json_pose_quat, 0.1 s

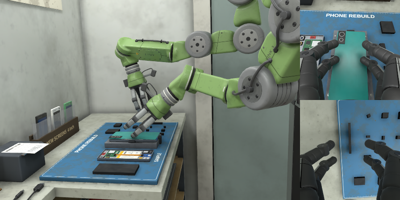R 456 -278 85, -28 5 -96, 1 100 5, 56, tips 18 -36 147, 18 36 146, -18 36 147, -18 -36 146. L 449 -35 69, 78 -1 -62, 0 -100 0, 43, tips 18 30 146, 18 -29 146, -18 -30 146, -18 30 146. Base. Camera 195 910 349, 19 -96 -19, -98 -19 -5
{"right": {"position": [0.456, -0.278, 0.085], "rotation": [0.141, 0.001, -0.990, -0.025], "gripper": 0.056, "thumb": [0.018, -0.036, 0.147], "index": [0.018, 0.036, 0.146], "middle": [-0.018, 0.036, 0.147], "ring": [-0.018, -0.036, 0.146]}, "left": {"position": [0.449, -0.035, 0.069], "rotation": [0.002, 0.901, -0.001, 0.433], "gripper": 0.043, "thumb": [0.018, 0.030, 0.146], "index": [0.018, -0.029, 0.146], "middle": [-0.018, -0.030, 0.146], "ring": [-0.018, 0.030, 0.146]}, "base": [0.000, 0.000, 0.000]}

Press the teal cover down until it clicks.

{"right": {"middle": [-0.018, 0.037, 0.147]}, "left": {"position": [0.450, -0.035, 0.064], "index": [0.018, -0.030, 0.146]}}
